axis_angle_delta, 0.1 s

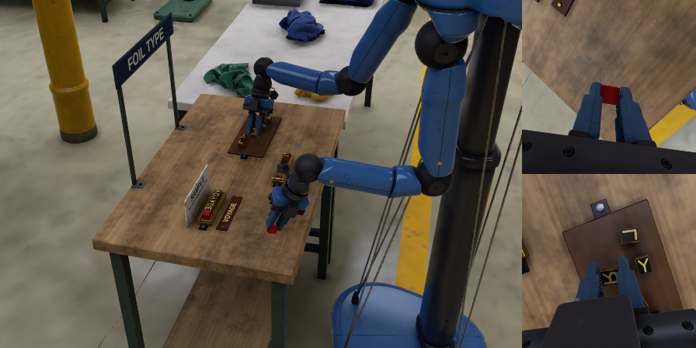R 530 -348 57, 16 37 -92, 92 -40 0, 21. L 453 188 80, 39 -11 -91, -91 -23 -36, 21. Base. Camera 436 1527 1171, 3 -82 -57, -100 -3 -2

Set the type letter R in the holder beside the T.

right position: -1.5 2.0 1.8; rotation: 0.01 0.05 1.00 1.6; gripper: 1.2
left position: 0.0 0.0 0.0; rotation: -0.59 -0.81 0.03 0.1; gripper: 0.0
base: 0.0 0.0 0.0
